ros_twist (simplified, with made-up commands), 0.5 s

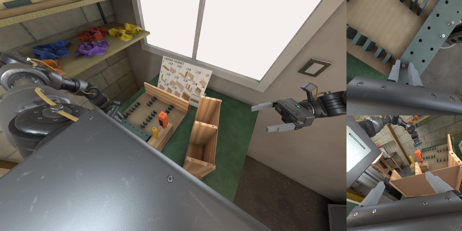R 502 -105 396, -54 77 -34, 84 47 -27, 110. L 276 613 63, 13 -28 -95, -91 -40 0, 22. Base. Head 34 55. Camera 110 40 765, 47 32 -82, 56 -83 0

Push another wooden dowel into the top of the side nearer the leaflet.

right_twist: {linear: {x: 0.000, y: 0.000, z: 0.000}, angular: {x: 0.00, y: 0.00, z: 0.00}}
right_gripper: {position: 0.110}
left_twist: {linear: {x: 0.001, y: 0.001, z: 0.007}, angular: {x: 0.01, y: 0.01, z: 0.00}}
left_gripper: {position: 0.000}
cmd_vel: {linear: {x: 0.000, y: 0.000}, angular: {z: 0.000}}
head: {pan: 0.00, tilt: 0.00}
